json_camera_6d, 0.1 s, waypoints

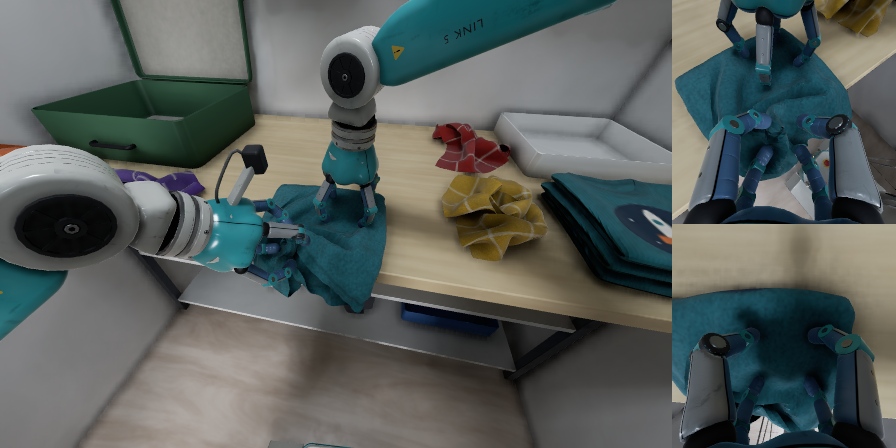R 19 -30 426, -3 67 74, 58 62 -54, 72, tips 0 -43 123, 42 0 123, 0 43 123, -43 0 123. L -68 29 339, 54 20 82, 84 -24 -49, 41, tips 0 27 123, 27 0 123, 0 -27 123, -27 0 123. Base. Head 5 42. Camera 1093, 0 -74 -67
{"right": {"position": [0.019, -0.030, 0.426], "rotation": [0.816, -0.410, 0.408, 0.578, 0.616, -0.535], "gripper": 0.072, "thumb": [0.000, -0.043, 0.123], "index": [0.042, 0.000, 0.123], "middle": [0.000, 0.043, 0.123], "ring": [-0.043, 0.000, 0.123]}, "left": {"position": [-0.068, 0.029, 0.339], "rotation": [-0.101, -0.951, 0.293, 0.837, -0.241, -0.491], "gripper": 0.041, "thumb": [0.000, 0.027, 0.123], "index": [0.027, 0.000, 0.123], "middle": [0.000, -0.027, 0.123], "ring": [-0.027, 0.000, 0.123]}, "base": [0.000, 0.000, 0.000], "head": [0.089, 0.732]}

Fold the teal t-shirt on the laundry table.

{"right": {"position": [0.019, -0.026, 0.429], "rotation": [0.815, -0.414, 0.405, 0.578, 0.621, -0.529], "gripper": 0.072, "thumb": [0.000, -0.043, 0.123], "index": [0.042, 0.000, 0.123], "middle": [0.000, 0.043, 0.123], "ring": [-0.043, 0.000, 0.123]}, "left": {"position": [-0.066, 0.030, 0.342], "rotation": [-0.082, -0.952, 0.294, 0.834, -0.227, -0.503], "gripper": 0.042, "thumb": [0.000, 0.027, 0.123], "index": [0.028, 0.000, 0.123], "middle": [0.000, -0.028, 0.123], "ring": [-0.028, 0.000, 0.123]}, "base": [0.000, 0.000, 0.000], "head": [0.088, 0.730]}
